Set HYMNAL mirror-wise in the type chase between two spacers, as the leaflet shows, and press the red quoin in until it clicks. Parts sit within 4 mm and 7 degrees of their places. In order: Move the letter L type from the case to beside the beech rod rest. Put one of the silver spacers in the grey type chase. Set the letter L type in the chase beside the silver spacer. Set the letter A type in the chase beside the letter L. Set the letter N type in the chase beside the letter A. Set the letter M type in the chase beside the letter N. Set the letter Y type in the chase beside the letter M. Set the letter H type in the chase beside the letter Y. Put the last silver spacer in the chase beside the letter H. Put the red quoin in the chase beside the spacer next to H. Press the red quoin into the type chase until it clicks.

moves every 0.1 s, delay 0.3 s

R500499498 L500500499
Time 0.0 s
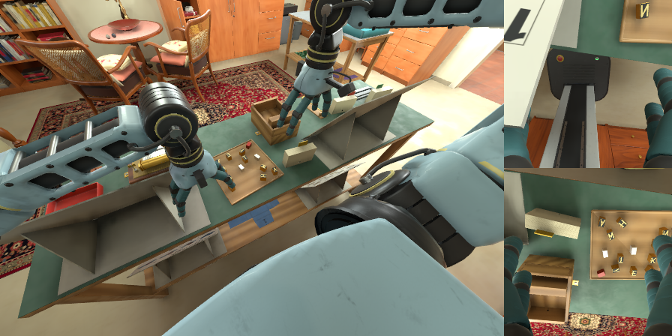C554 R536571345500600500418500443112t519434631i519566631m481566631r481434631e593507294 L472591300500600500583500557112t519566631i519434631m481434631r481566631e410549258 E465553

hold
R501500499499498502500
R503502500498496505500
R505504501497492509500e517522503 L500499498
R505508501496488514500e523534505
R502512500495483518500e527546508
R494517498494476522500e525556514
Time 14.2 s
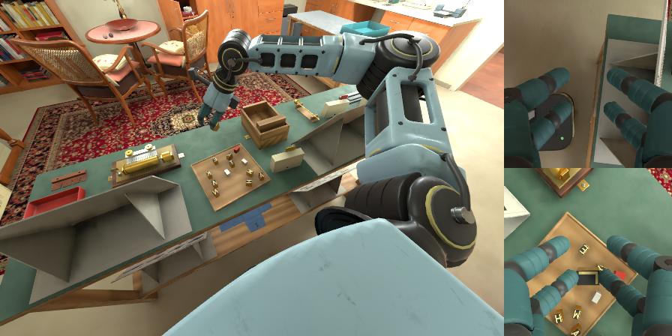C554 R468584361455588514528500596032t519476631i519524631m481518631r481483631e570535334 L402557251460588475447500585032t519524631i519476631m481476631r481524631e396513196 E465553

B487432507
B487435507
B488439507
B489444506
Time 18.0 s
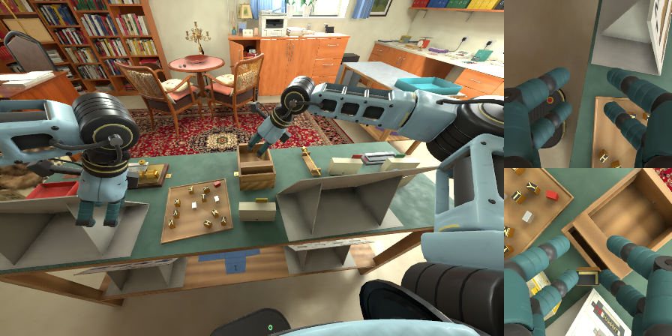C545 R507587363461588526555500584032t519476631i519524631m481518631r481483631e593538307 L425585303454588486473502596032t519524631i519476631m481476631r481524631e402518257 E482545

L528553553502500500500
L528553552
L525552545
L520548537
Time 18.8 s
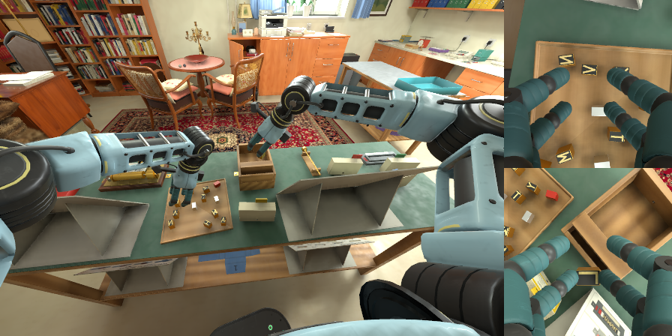C545 R507587362461588526555500584032t519476631i519524631m481518631r481483631e593538307 L442618334455588485472502596032t519524631i519476631m481476631r481524631e429544282 E482545

hold
hold
hold
hold
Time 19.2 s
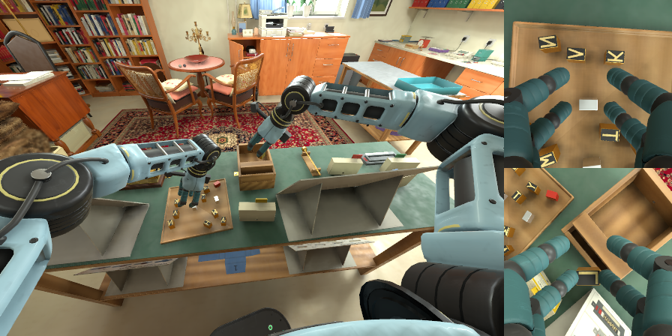C545 R507587362461588526555500584032t519476631i519524631m481518631r481483631e593538307 L443624337455588486472501596032t519524631i519476631m481476631r481524631e431547283 E482545

hold
L499499499
L498499499
hold
L498499498
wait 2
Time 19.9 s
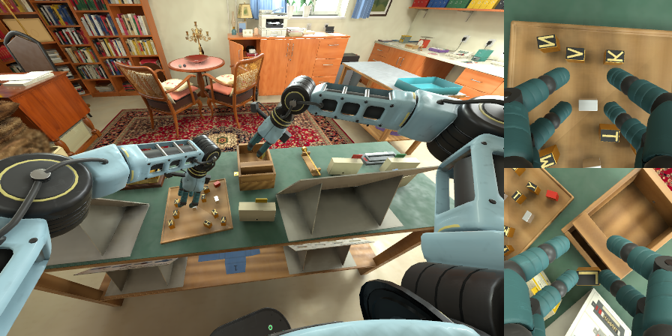C545 R507587362461588526555500584032t519476631i519524631m481518631r481483631e593538307 L443624337455588487473500596032t519524631i519476631m481476631r481524631e431547283 E482545

hold
L500505499501500500500
L501510499
L501518499501501499500
L501521499
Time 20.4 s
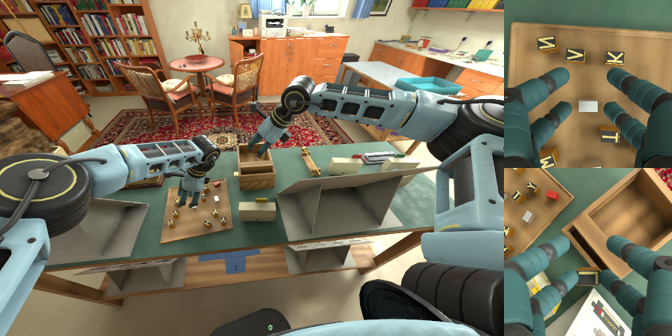C545 R507587362461588526555500584032t519476631i519524631m481518631r481483631e593538307 L443624337455588487473500596032t519524631i519476631m481476631r481524631e431547283 E482545

L501520499
L501515499
L500508499
hold
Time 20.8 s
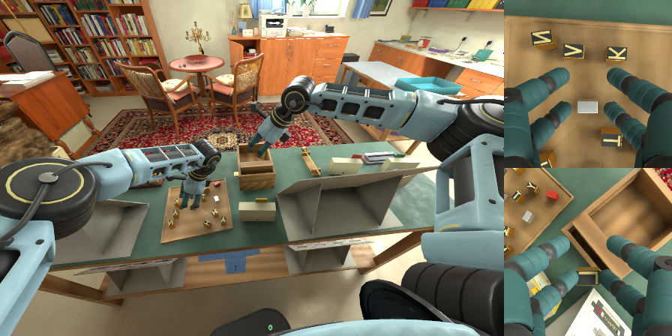C545 R507587362461588526555500584032t519476631i519524631m481518631r481483631e593538307 L443630337455588488473500596032t519524631i519476631m481476631r481524631e432551283 E482545

hold
hold
Lm500507500r500491500
Lm500514497r500485496
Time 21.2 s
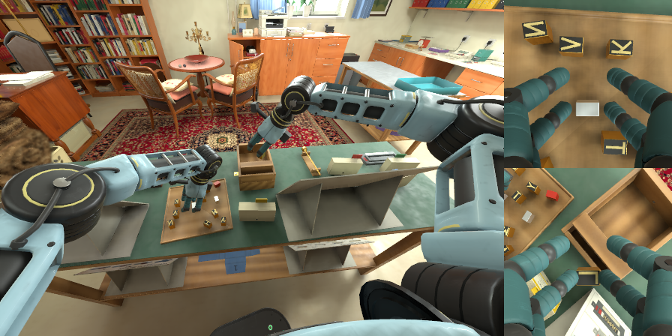C545 R507587362461588526555500584032t519476631i519524631m481518631r481483631e593538307 L443633337455589488473500596032t519524631i519476631m481476631r481524631e432552283 E482545

Lm500515496r500485496
Lm500515495r500485495
Lm500515495r500485495
hold
Lr500486494
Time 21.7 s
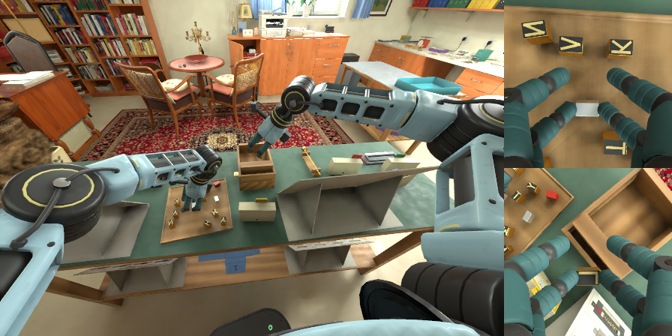C545 R507587362461588526555500584032t519476631i519524631m481518631r481483631e593538307 L443633337455589488473500596032t519524631i519476631m481481631r481517630e432552283 E482545

hold
hold
L500493499
L499484499
L497468499500502500500
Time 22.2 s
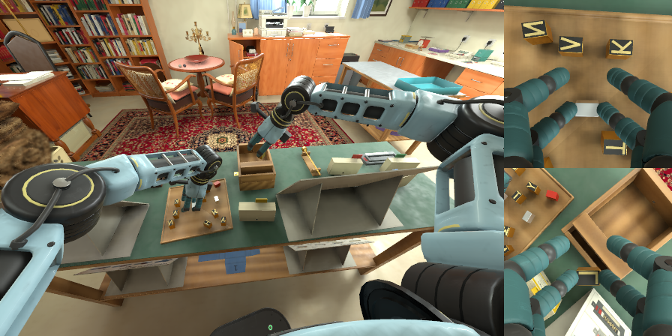C545 R507587362461588526555500584032t519476631i519524631m481518631r481483631e593538307 L443633337455589488473500596032t519524631i519476631m481482631r481517630e432552283 E482545

L492455499500505500500
L481444501500514500500
L468439503499524500500
L454437506499535500500e458454475
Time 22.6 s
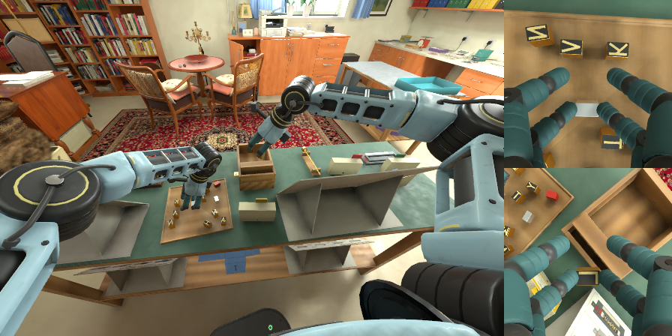C545 R507587362461588526555500584032t519476631i519524631m481518631r481483631e593538307 L443627337455589489474500597032t519524631i519476631m481482631r481517630e430547283 E482545

L445437508499542501500e452455466
L442440508500545501500
L444443507500544501500
L455454506500537501500
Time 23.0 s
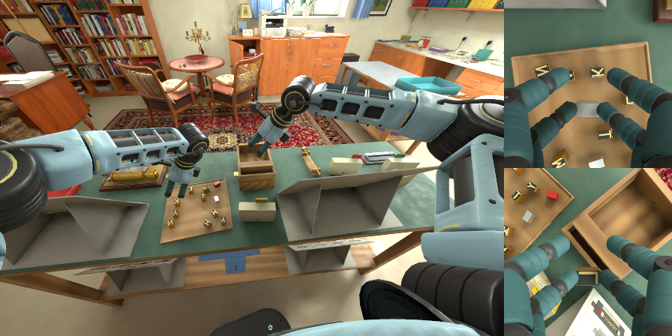C545 R507587362461588526555500584032t519476631i519524631m481518631r481483631e593538307 L433608339454589501502500600032t519524631i519476631m481482631r481517630e417532275 E482545

L467465504500527501500
L481480502500516501500
hold
hold
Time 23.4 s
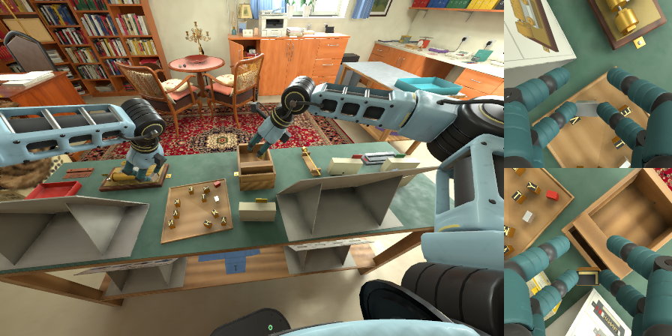C545 R507587362461588526555500584032t519476631i519524631m481518631r481483631e593538307 L416591343459588522546500589032t519524631i519476631m481482631r481517630e404525263 E482545

L499499499
hold
hold
B500499500
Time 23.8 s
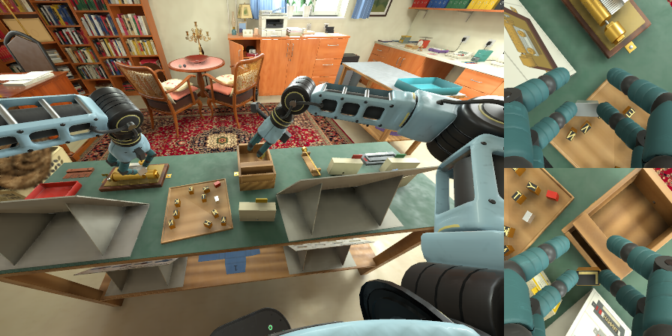C545 R507587362461588526555500584032t519476631i519524631m481518631r481483631e593538307 L413588343461588526555500583032t519524631i519476631m481482631r481517630e401524261 E482545

B499497500
B499492499
B498488499
B497483499
B496479499
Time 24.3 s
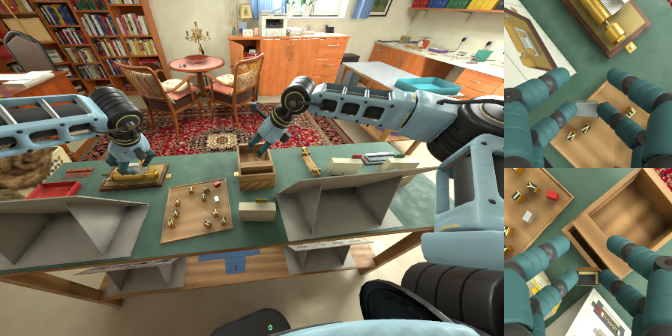C545 R507587362461588526555500584032t519476631i519524631m481518631r481483631e594538307 L413588343461588526555500584032t519524631i519476631m481482631r481517630e403524261 E482545

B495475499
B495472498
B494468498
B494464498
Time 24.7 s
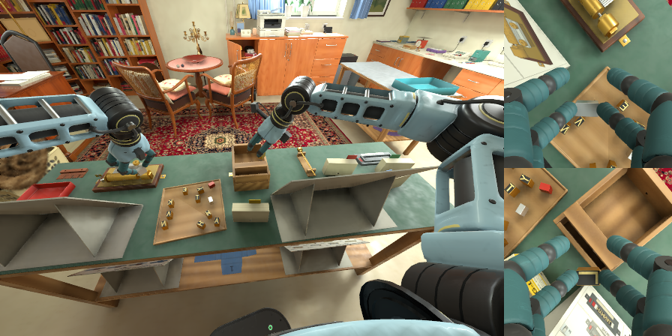C545 R507587362461588526555500584032t519476631i519524631m481518631r481483631e595538307 L413588343461588526555500584032t519524631i519476631m481482631r481517630e403524261 E482545

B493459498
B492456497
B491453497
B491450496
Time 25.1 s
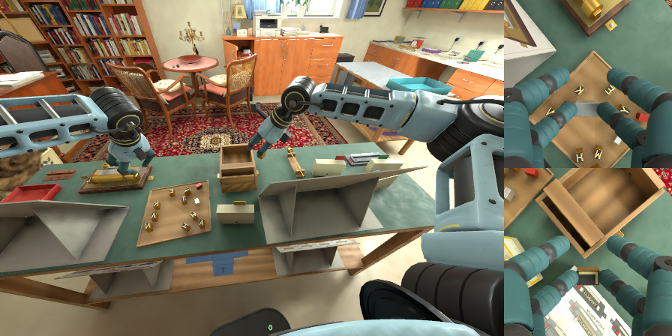C545 R507587362461588526555500584032t519476631i519524631m481518631r481483631e596538307 L413588343461588526555500584032t519524631i519476631m481482631r481517630e404524262 E482545

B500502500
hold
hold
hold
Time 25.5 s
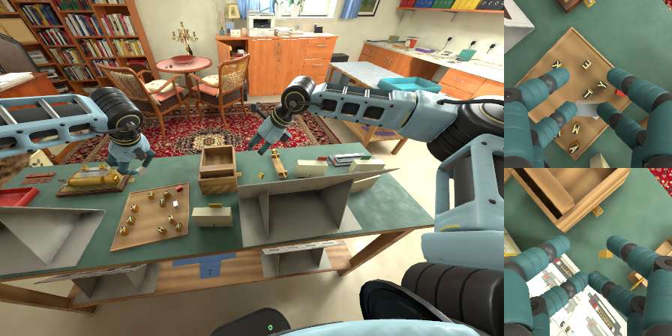C545 R507587362461588526555500584032t519476631i519524631m481507627r481494627e591538307 L413587343460588526555500584032t519524631i519476631m481482631r481517630e399524260 E482545

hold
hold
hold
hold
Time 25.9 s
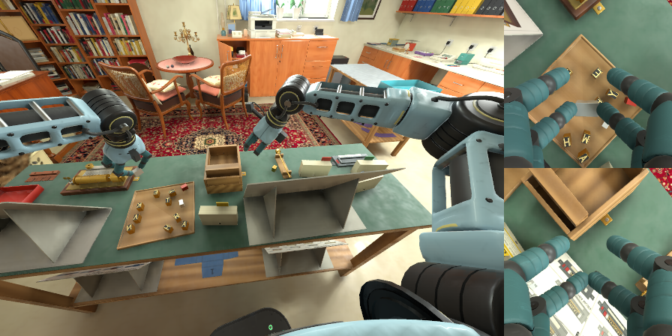C545 R508586363463589526555498584032t519476631i519524631m481507627r481494627e601538308 L414589344463589526555498584032t519524631i519476631m481482631r481516630e409524263 E482545

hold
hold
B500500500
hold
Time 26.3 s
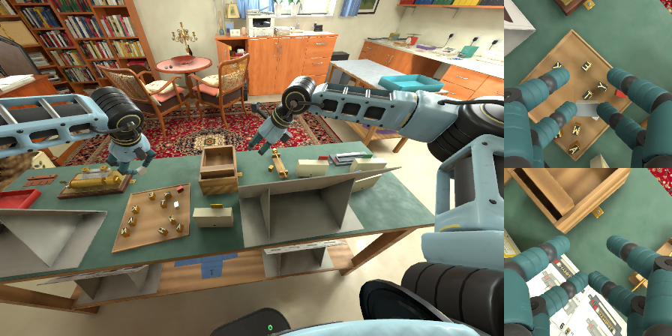C545 R506587362461588526555500584032t519476631i519524631m481507627r481494627e591538307 L412587343460588526555500584032t519524631i519476631m481482631r481516630e399524261 E482545

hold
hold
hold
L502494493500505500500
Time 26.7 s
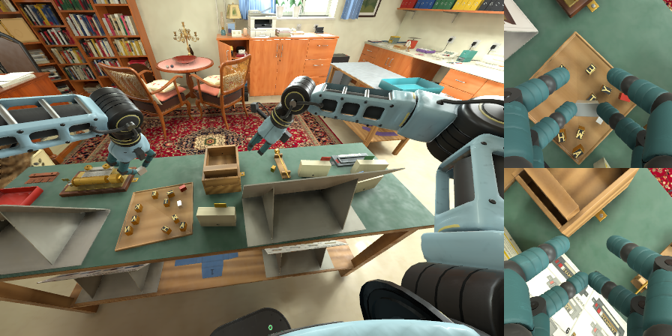C545 R507587362461588526555500584032t519476631i519524631m481507627r481494627e593538307 L413588343460588526555500584032t519524631i519476631m481482631r481516630e401524261 E482545

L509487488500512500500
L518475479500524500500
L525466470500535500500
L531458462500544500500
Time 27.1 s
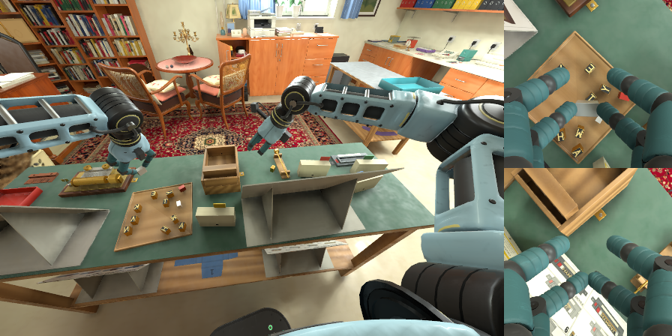C545 R507587362461588526555500584032t519476631i519524631m481507627r481494627e593538307 L414587343461588527557500582032t519524631i519476631m481482631r481516630e401523260 E482545

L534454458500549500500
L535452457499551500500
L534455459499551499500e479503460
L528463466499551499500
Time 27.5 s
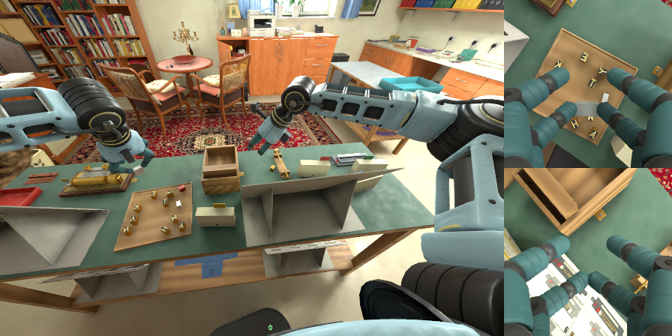C545 R507587362461588526555500584032t519476631i519524631m481507627r481494627e593538307 L422576334473588540583500555032t519524631i519476631m481482631r481516630e392520247 E482545

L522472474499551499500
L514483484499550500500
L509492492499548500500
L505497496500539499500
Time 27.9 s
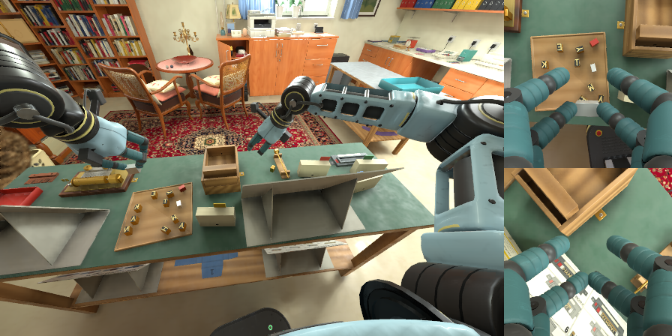C545 R507587363461588526555500584032t519476631i519524631m481507627r481494627e593538307 L432563322499588547600500503032t519524631i519476631m481482631r481516630e385522235 E482545

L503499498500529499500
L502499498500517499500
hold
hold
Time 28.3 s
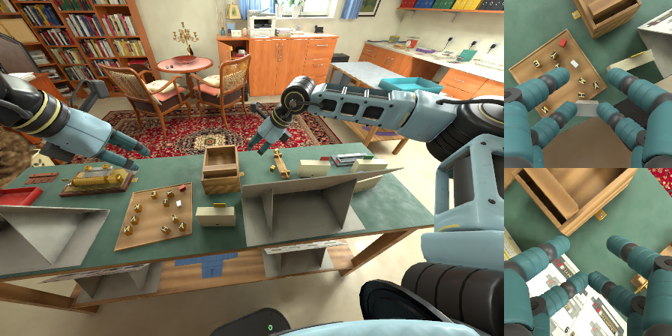C545 R507587363461588526555500584032t519476631i519524631m481507627r481494627e593538307 L436560319521588542589500454032t519524631i519476631m481481631r481516630e383528234 E482545

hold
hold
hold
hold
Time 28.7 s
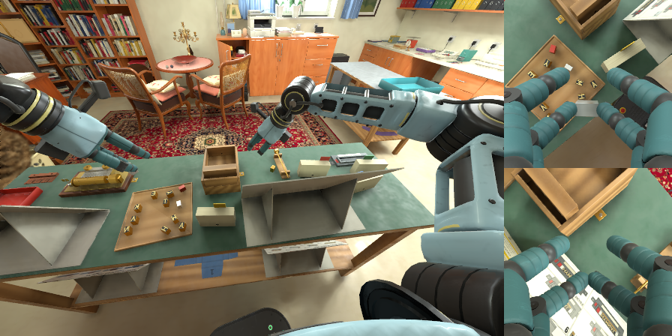C545 R507587363461588526555500584032t519476631i519524631m481507627r481494627e593538307 L436560319526588539584500445032t519524631i519476631m481481631r481516630e382528234 E482545

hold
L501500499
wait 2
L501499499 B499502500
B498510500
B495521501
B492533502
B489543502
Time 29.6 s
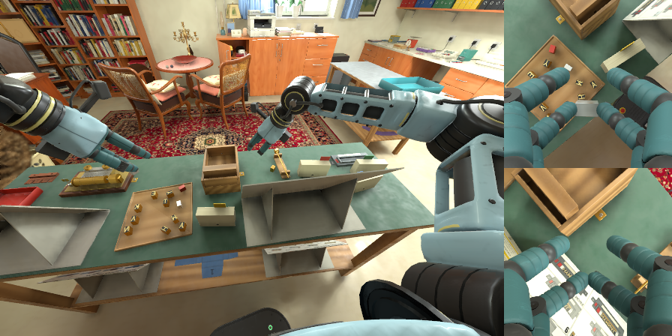C545 R507588362461588526555500584032t519476631i519524631m481507627r481494627e592538307 L436560319526588539584500445032t519524631i519476631m481481631r481516630e381528234 E482545

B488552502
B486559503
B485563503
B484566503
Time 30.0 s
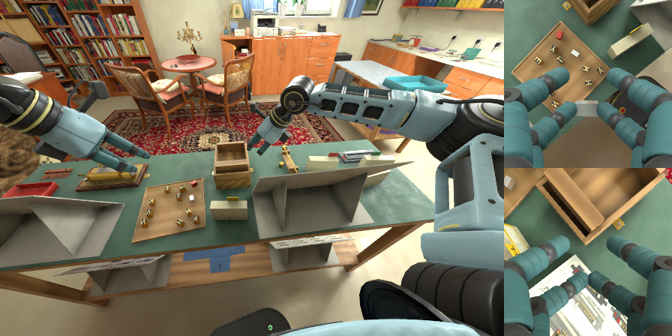C545 R506587362461588526555500584032t519476631i519524631m481507627r481494627e592538307 L436560319526588539584500445032t519524631i519476631m481481631r481516630e382529234 E482545

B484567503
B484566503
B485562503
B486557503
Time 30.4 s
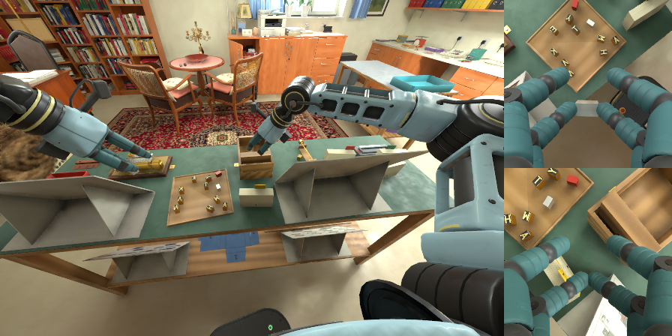C545 R507587363461588526555500584032t519476631i519524631m481507627r481494627e593538307 L437560319526588539584500445032t519524631i519476631m481481631r481516630e382528234 E482545

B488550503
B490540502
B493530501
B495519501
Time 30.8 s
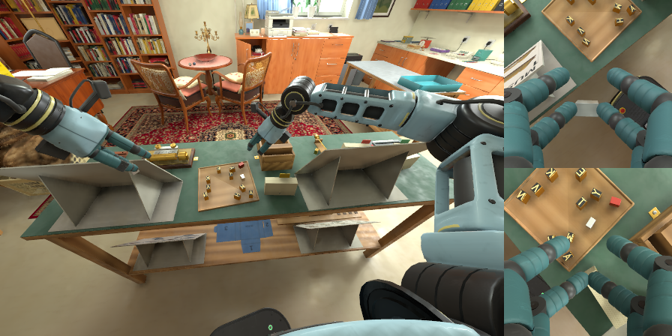C545 R507587363461589526555499584032t519476631i519524631m481507627r481494627e594538308 L437560319526588539584500445032t519524631i519476631m481481631r481516630e383528235 E482545

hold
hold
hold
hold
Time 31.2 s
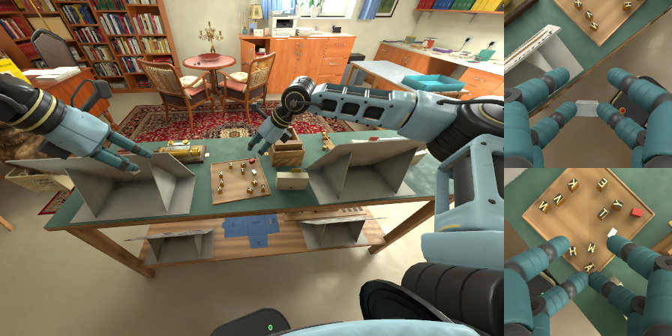C545 R507587363461589526555499584032t519476631i519524631m481507627r481494627e594538308 L437560319526588539584500445032t519524631i519476631m481481631r481516630e384528235 E482545

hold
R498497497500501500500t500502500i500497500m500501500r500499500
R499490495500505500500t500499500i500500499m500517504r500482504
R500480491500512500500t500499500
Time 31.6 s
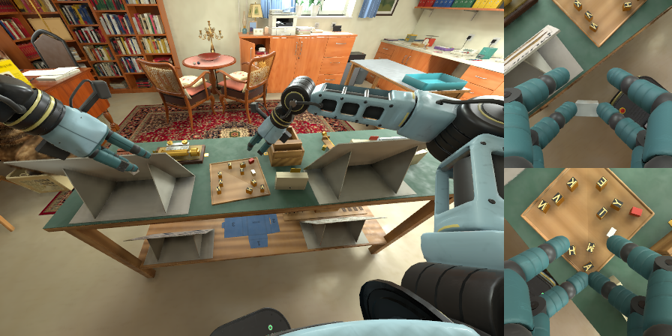C545 R507587363461588526555500584032t519476631i519524631m481507627r481494627e593538307 L437560319526588539584500445032t519524631i519476631m481481631r481516630e382528234 E482545

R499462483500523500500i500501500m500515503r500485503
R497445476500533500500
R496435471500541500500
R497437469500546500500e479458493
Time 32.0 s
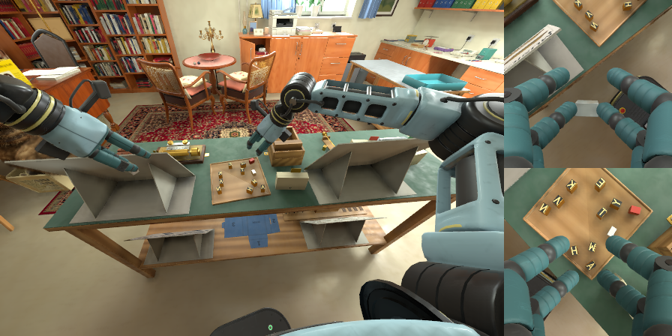C545 R507582360464588530564500577032t519476631i519524631m481521631r481479631e593536306 L437560319526588539584500445032t519524631i519476631m481481631r481516630e382528234 E482545

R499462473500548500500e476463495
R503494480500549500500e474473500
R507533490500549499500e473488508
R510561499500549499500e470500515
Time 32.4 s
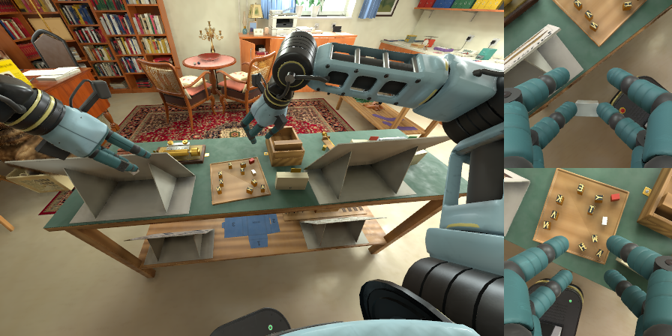C545 R506564352481588543592500540032t519476631i519524631m481524631r481476631e589524304 L437560319526588539584500445032t519524631i519476631m481481631r481516630e382528235 E482545

R512578508501548500500e465511521
R512583514501548500500e462518524
R512584519501548500500e458525525
R512584520501549500500
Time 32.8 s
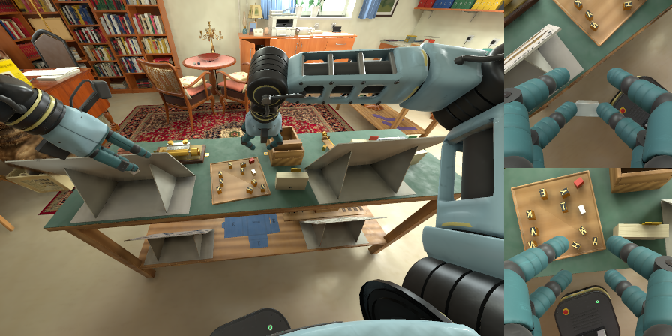C545 R509578351506589546599500487032t519476631i519524631m481524631r481476631e580522308 L437560319526588539584500445032t519524631i519476631m481481631r481516630e382528235 E482545

R512582521501549500500
R511577519501548500500
R509563515501548500500
R507547509501548500500
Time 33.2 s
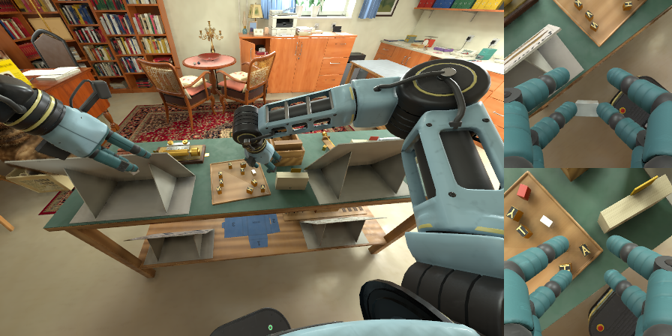C545 R513605357530588536578499437032t519476631i519524631m481524631r481476631e566531316 L437560319526588539584500445032t519524631i519476631m481481631r481516630e383528234 E482545

R505527503501547501500
R503513499501544501500
R502504497501536501500
R501501497501526500500
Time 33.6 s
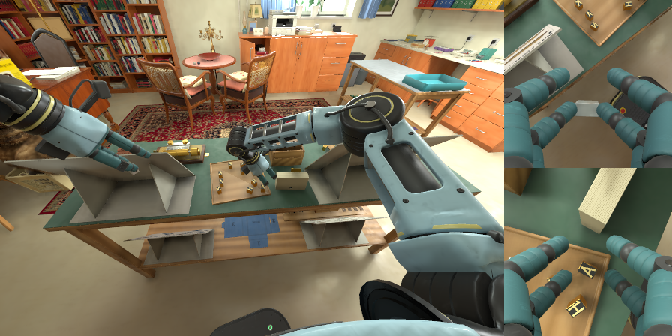C545 R516623361545588516535499406032t519476631i519524631m481524631r481476631e555544319 L437560319526588539584500445032t519524631i519476631m481481631r481516630e383528234 E482545

R501500498500515500500
R501499498500507500500
R500499499
hold
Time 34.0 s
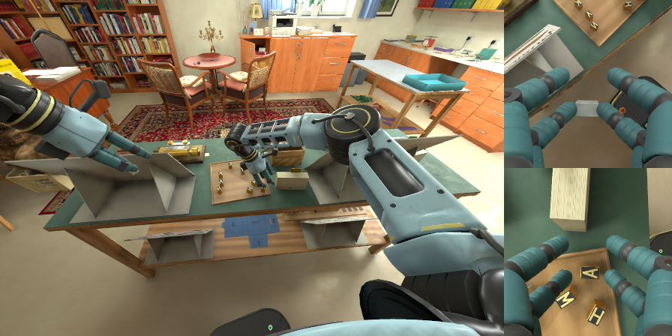C545 R517624360547588501501500400032t519476631i519524631m481524631r481476631e550548320 L437560319526588539584500445032t519524631i519476631m481481631r481516630e383528234 E482545

hold
hold
R501505498
R501510498
R501518497
